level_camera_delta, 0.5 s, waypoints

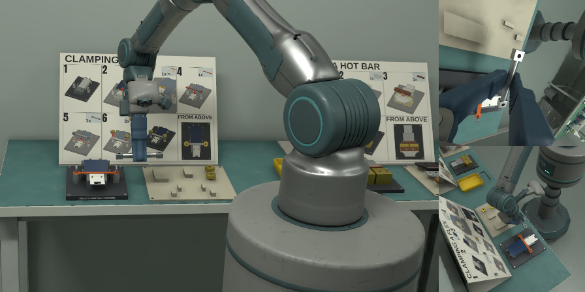R -145 634 1614, 10 91 -40, 17 -41 -90, 11. Camera 727, 2 34 94, 100 -7 0

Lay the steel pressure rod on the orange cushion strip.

R399512512498501501489
